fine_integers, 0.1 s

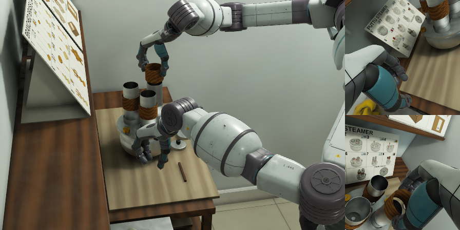R 712 -75 336, -1 0 -100, 85 -53 -1, 59, tips 21 17 153, 34 97 155, 9 96 155. L 660 304 205, 0 0 -100, -87 49 0, 33, tips 22 -31 153, 34 -84 155, 9 -84 154. Base. Camera 452 1608 1174, 10 -85 -52, -99 -12 1
71247,-7480,33619,-27382,-15278,135,5933,2112,1678,15323,3416,9652,15476,862,9649,15466,66027,30411,20518,15896,-27071,-4,3269,2198,-3108,15350,3370,-8408,15453,912,-8426,15436,0,0,0

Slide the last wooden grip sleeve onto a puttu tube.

71204,-7510,33317,-27372,-15284,128,4486,2148,3879,15023,3277,8555,15349,911,8542,15171,66030,30393,20545,15889,-27057,-35,3255,2184,-3122,15349,3419,-8464,15470,932,-8417,15477,-4,8,-1
